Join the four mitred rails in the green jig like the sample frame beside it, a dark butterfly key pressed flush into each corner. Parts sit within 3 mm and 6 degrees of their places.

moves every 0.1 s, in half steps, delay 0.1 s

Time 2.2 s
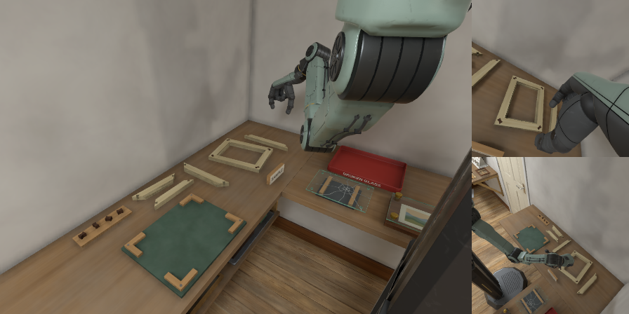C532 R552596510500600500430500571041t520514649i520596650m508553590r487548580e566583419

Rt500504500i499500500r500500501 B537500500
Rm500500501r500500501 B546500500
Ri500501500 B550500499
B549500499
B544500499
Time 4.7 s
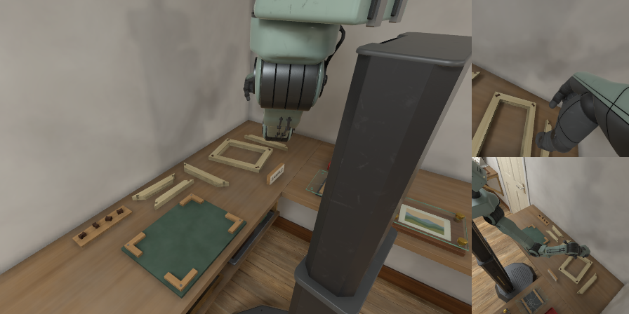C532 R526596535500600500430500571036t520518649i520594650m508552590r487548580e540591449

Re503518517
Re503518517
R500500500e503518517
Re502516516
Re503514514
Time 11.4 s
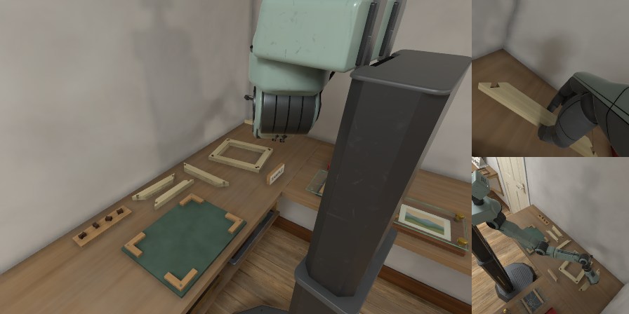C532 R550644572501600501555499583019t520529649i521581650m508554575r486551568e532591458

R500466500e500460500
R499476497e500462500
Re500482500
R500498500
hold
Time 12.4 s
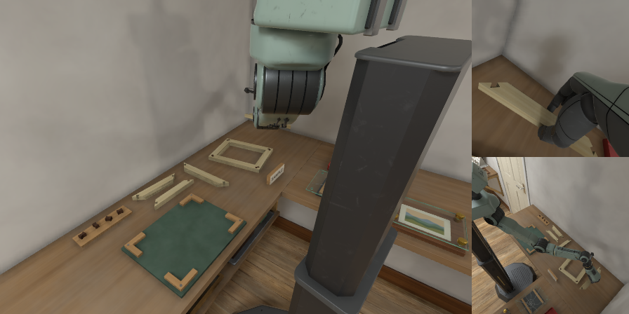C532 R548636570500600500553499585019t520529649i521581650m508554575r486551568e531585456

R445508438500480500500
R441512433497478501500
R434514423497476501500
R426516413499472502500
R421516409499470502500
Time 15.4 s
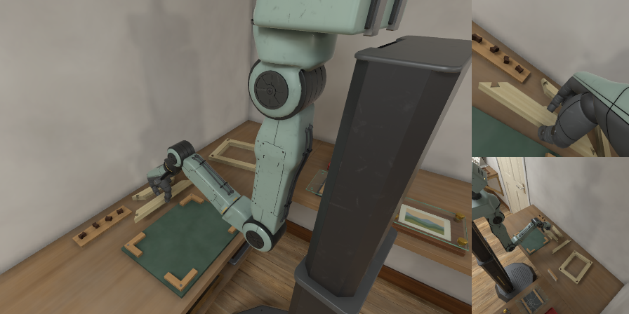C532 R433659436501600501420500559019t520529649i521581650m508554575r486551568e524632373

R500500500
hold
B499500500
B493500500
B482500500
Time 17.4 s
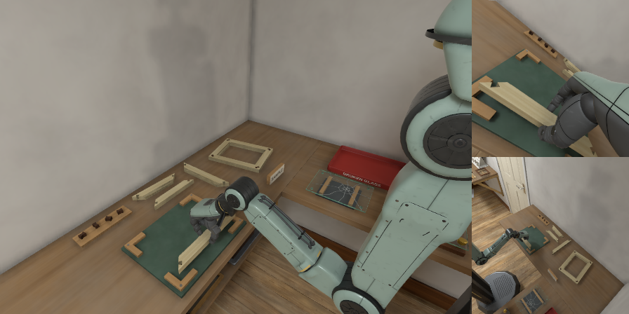C532 R480659390500600501419499559019t520529649i521581650m508554575r486551568e572632327

hold
hold
hold
R501498498
hold
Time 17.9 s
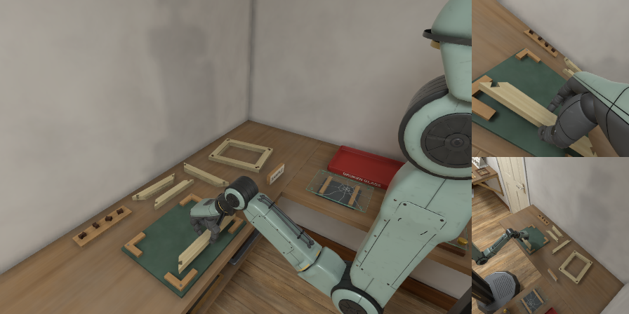C532 R480660390500600500419500559019t520529649i521581650m508554575r486551568e572632328

hold
R501516498
R503530492499498497500t502512497i501489498
R502530494
R501520498t502511498i501490498
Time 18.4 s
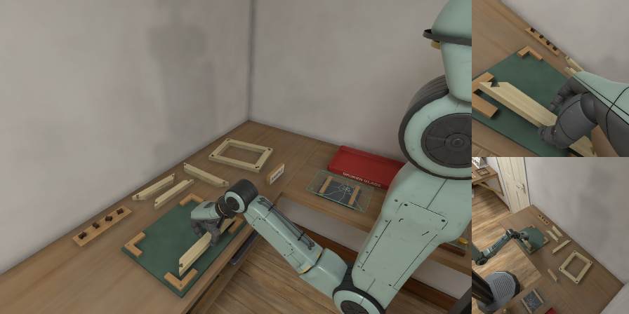C532 R480663389501600500419501558019t520529649i520581650m508554575r486551568e572632327

R500516500t500510498
R500514500t500509498
R500512500
R500514500
hold
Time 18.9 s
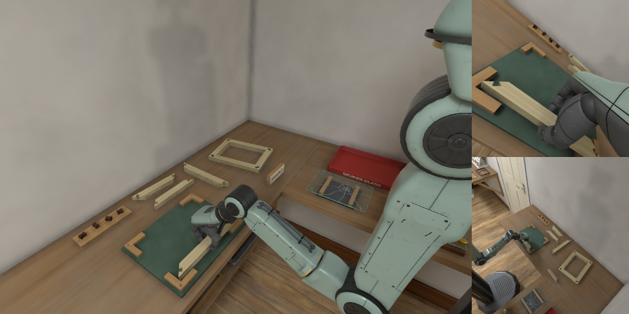C532 R480667389501600500419501558019t521529649i520581650m508554575r486551568e573632326

hold
hold
R501494498
R500482500
R499468502
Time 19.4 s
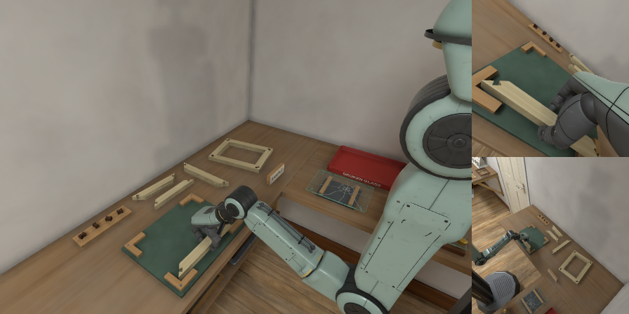C532 R480667389501600500419501558019t521529649i520581650m508554575r486551568e573632326

R500462500
R501474498
hold
hold
hold
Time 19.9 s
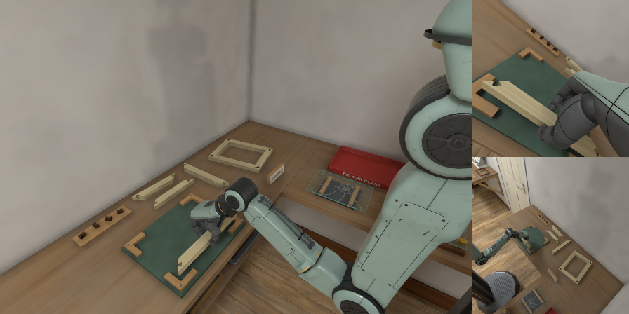C532 R480661389501600500419501558019t521529649i520581650m508554575r486551568e572632327

R501510498504498505500
R505522496507498507500
R505524496507498504500
R501518498t499510498i501491498
R499516502
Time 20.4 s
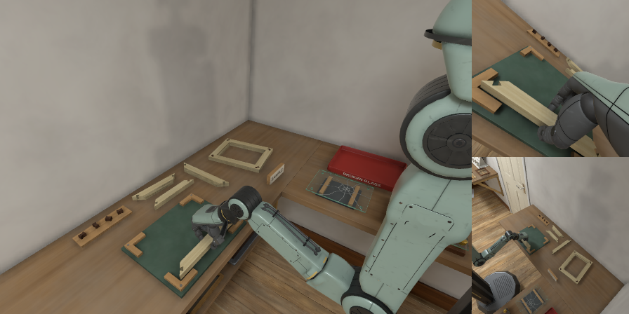C532 R481665389498600504418496557019t521529649i520581650m508554575r486551568e576632324

R499516502
R500512500
R501506498
R501506498
hold
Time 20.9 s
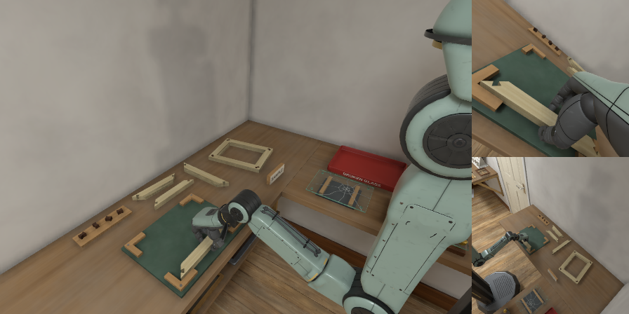C532 R480668389498600504418496557019t520530648i520582650m508554575r486551568e576632324

hold
R500494500
R501482498
R500466500
R500460500
R500474500
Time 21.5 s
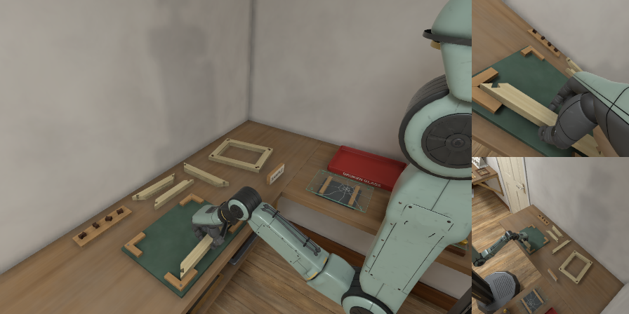C532 R480664389498600504418496557019t520529648i520582650m508554575r486551568e576632324

R500492500
hold
hold
hold
hold
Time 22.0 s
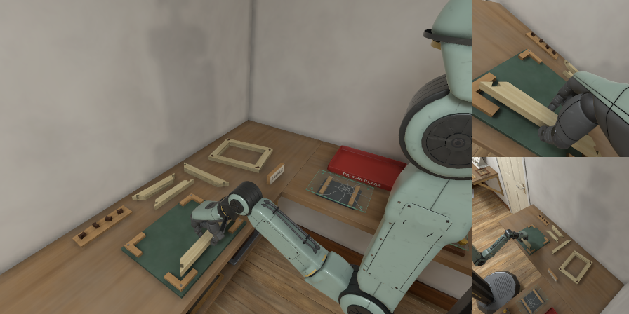C532 R480661389498600504418496557019t520529648i520582650m508554575r486551568e575632325

hold
hold
hold
R498512503
R497524505501502503500
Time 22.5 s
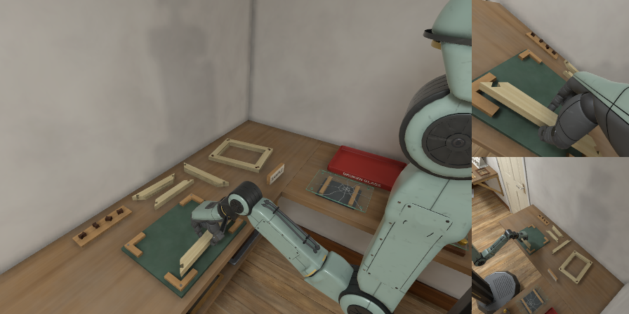C532 R480661389498600504418496557019t520529648i520582650m508554575r486551568e575632325

R498524503
R499518502500500500500
R498510499
R496504495
R498504496
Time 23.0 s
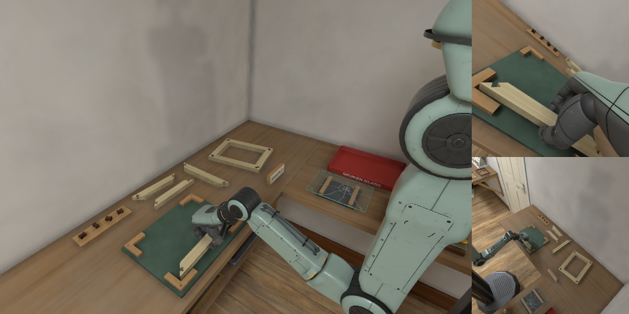C532 R480666390497600504418495557019t520529648i520582650m508554575r486551568e576632325

R499504497499500502500
R503506499496500502500
R502508501495500504500
R502508501495500504500
R503506499
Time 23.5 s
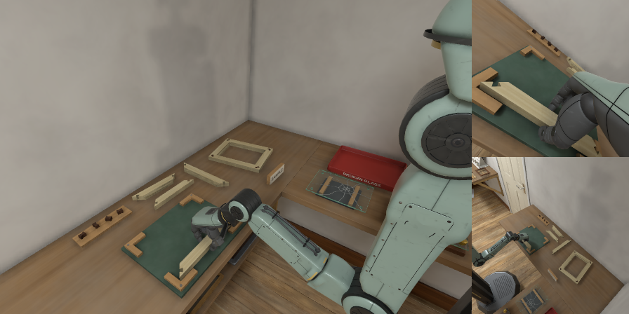C532 R480667389496600502418495557019t519529648i520582650m508554575r486551568e576632324

R506508499
R506508499499500502500
hold
Rt501507499
hold
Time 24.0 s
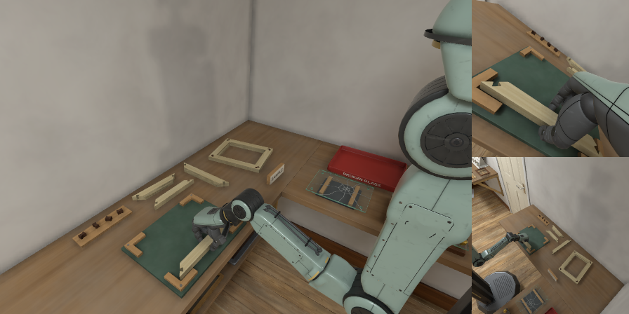C532 R480668389494600500418495558019t520531648i520582650m508554575r486551568e577632324

hold
Rt501504499i501494499
R504508498t499500500i500500501
R505506496t500499500i500501500
hold
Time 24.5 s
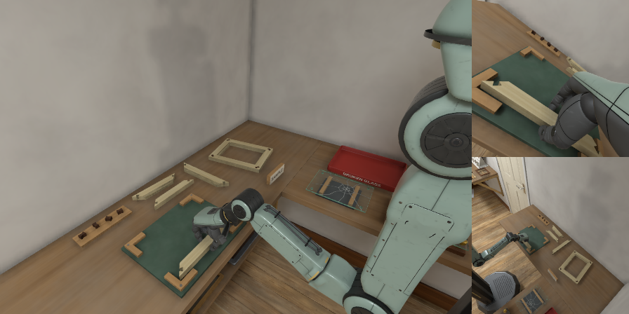C532 R480668389494600500418495558019t520531648i520584651m508554575r486551568e577632324

R502504497t500497500i500499499
R501502498t500496500i500500499
R503500499t500492501i500504500m500500501r500500501
R503494499t500487501i500509500m500499506r500498505
R500474500t500485501i500508500m500498509r500499506
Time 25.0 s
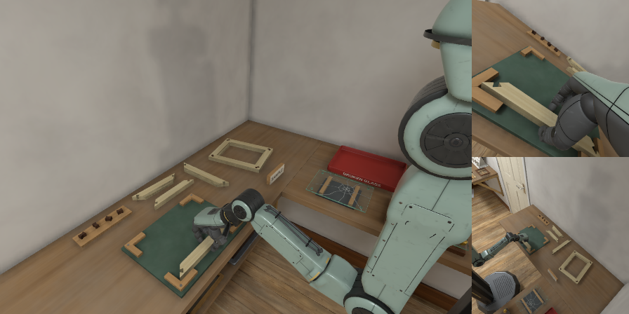C532 R481668389494600500418495558023t520528648i519587650m508554575r486551568e577632323

R492454509t500492500m500499510r500499506
R473448540499500497500t500499500i500501500m500500507r500499506
R453452574t500503500m500501505r500499505
R438470596499500497500m500500503r500499504
R436488604499502497500
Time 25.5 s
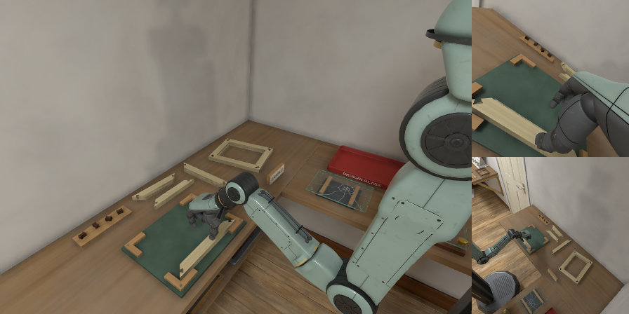C532 R475657397495600500418496558037t520517649i519594650m508552588r487549577e567631332

R437496602501502498500
R437498602501500498500
R437500602501502498500
R437500602503502499500
R440500597503502499500
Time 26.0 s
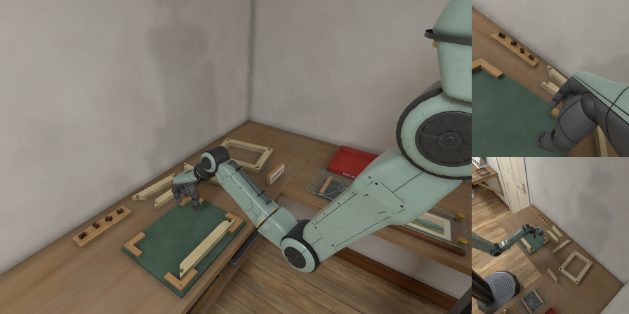C532 R457655425498600499419499558036t520518649i519594650m508552589r487548579e545623355

R443500589503500499500
R451502578503500499500
R459506569503502499500
R461508563
R465514553
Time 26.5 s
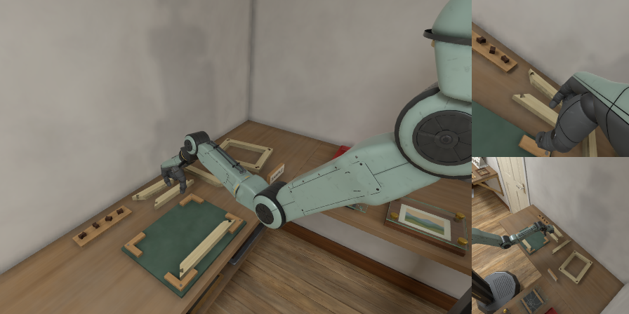C532 R443656449500600499419501559036t520518649i519594650m508552589r487548579e529607374

R471522543503500499500
R482522527
R493510510
hold
hold
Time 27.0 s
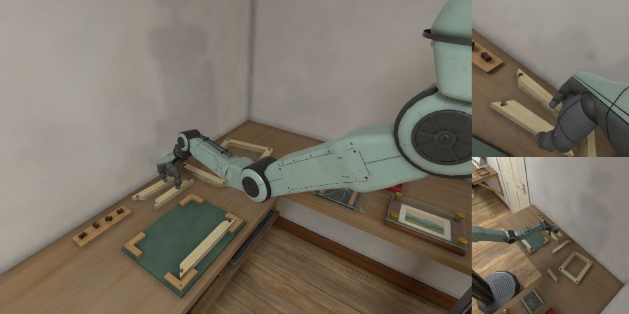C532 R437660459501600500419501559036t520518649i519594650m508552589r487548579e522596382

R501506498i500499500
R499530497t500503500i500496500
R501552496499502502500t500504500i500494500
R501550496t500504500i500494500
R500536500t500504500i500494500
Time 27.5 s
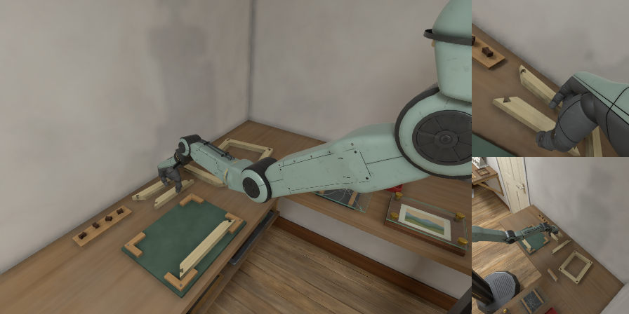C532 R437666459500600500420500559032t520521649i520591650m508552589r487548579e522596382

R500520500t499504500i500494500
R500508500t500504500i501494500
R501506498t500504500i501494500
Rt500504500i501493500
Rt500504500i501493500
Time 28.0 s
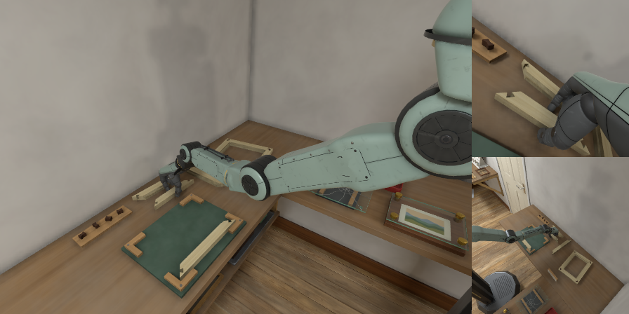C532 R437671459499600500420499560023t520526649i520584651m508552589r487548579e521595383

Rt499500500i500497499
Rt500505499i500492498m500500499r500500499
Rt501510498i502487497m500500496r500500497
R501504498t501515497i502484496r500500496
Ri502485496m500500496
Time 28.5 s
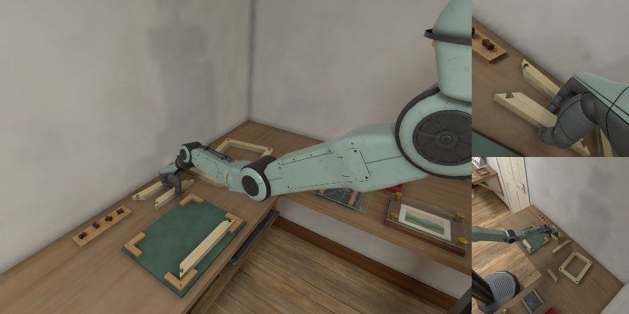C532 R437671459499600500420499560019t519528649i520581650m508552588r487549578e521595383

R501502498t501515497i502485496m500500496r500500497
R501500498t502515497m500500496r500500497
R501494498m500500496r500500497
R501482498m500500496r500501497
R500462500
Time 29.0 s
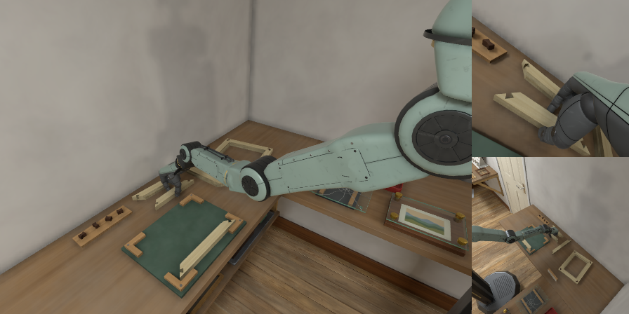C532 R437670458500600500420500560019t519528649i520580650m508552581r487549573e522596383

R500446500m500500497r500501497
R500440500
R500446500m500501498r500501497
R500468500
R500490500
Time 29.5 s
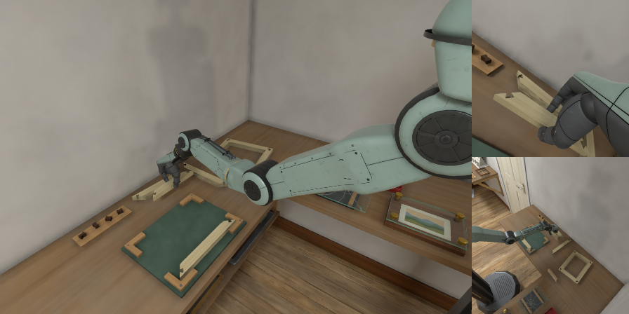C532 R437657458499600500420499560019t520528649i520580650m508553577r487550569e523598381

hold
hold
R514498490500486500500m500501499r500501500
R528498480500470500500
R543498471500456500500
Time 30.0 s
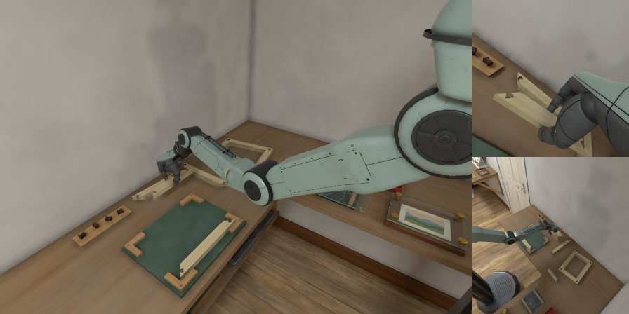C532 R438656458500600500417500556019t520528649i520580650m508554576r487551568e524599381

R553498463500444500500
R557498458498440499500
R557498458498440499500
R557500458498438499500
R557502458498438499500
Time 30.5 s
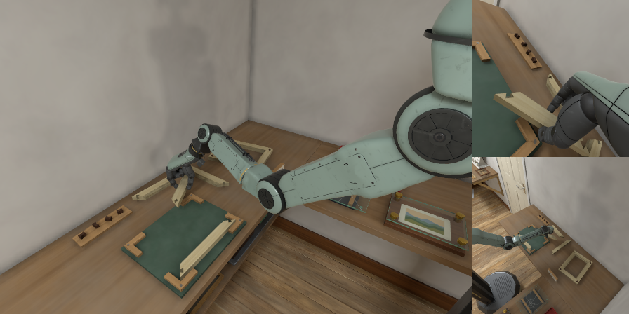C532 R452655448500600501400500509020t520528649i520580650m508554575r487551568e533605381

R555500460497440498500
R558500459497440498500
R557500458498438499500
R557504458498438499500
R555508460497442498500
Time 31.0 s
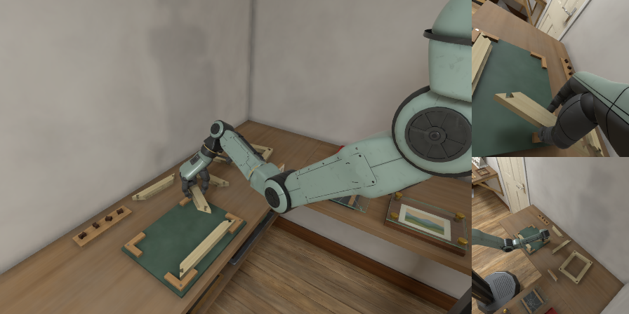C532 R467655436500600502412500453020t520528649i520580650m508554575r487551568e538606382

R550514464497446498500
R539520471497458498500
R526524479499470497500
R515516488499484497500
hold
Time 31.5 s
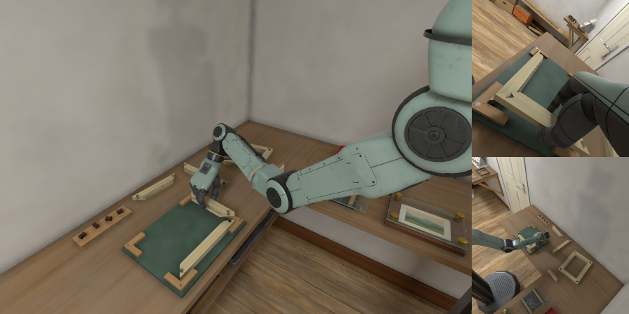C532 R479660428499600501440501420020t520528649i520580650m508554575r487551568e539607382

hold
hold
R500510500
R500520500t501513497i502487497
R500520500i502488497
